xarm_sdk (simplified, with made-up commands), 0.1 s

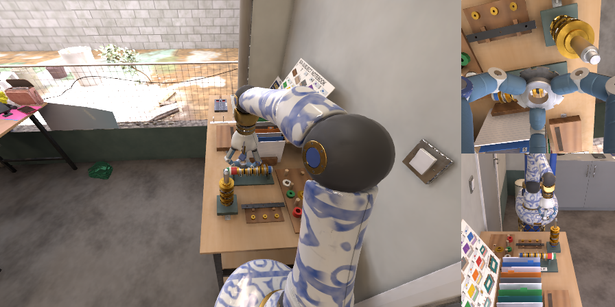R 492 76 251, 0 0 -100, 66 75 0, 30, tips 0 -22 132, 20 11 131, -21 11 131. Base. Camera 23 147 735, 74 -4 -68, -5 -100 0
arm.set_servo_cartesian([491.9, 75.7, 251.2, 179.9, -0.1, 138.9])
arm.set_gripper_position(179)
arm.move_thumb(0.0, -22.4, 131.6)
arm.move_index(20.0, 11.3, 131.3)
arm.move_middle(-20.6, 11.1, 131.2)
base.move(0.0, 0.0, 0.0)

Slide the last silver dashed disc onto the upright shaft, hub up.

arm.set_servo_cartesian([477.3, 121.7, 248.0, 179.5, -0.4, 137.9])
arm.set_gripper_position(92)
arm.move_thumb(0.0, -15.9, 127.4)
arm.move_index(9.4, 5.5, 125.7)
arm.move_middle(-10.2, 5.9, 125.7)
